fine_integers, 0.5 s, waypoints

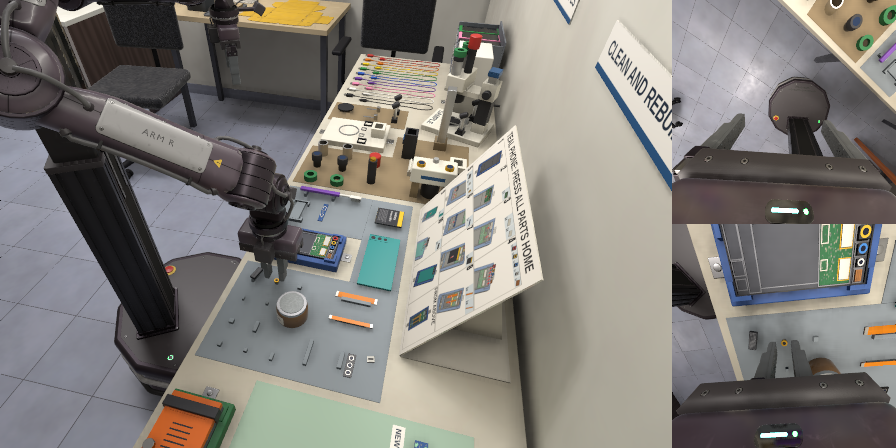R 255 -400 35, 0 0 -100, 85 -53 0, 20. L 268 148 237, 0 0 -100, 0 -100 0, 110. Base. Camera 200 -932 652, 24 70 -68, 95 -31 2
25542,-40038,3499,-27488,-15204,-56,2000,26833,14837,23664,-31410,-8,30,11000,0,0,0

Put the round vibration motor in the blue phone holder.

25569,-40079,2178,-27491,-15197,-18,1700,26856,14818,23651,-31413,-7,46,11000,7,-6,-2
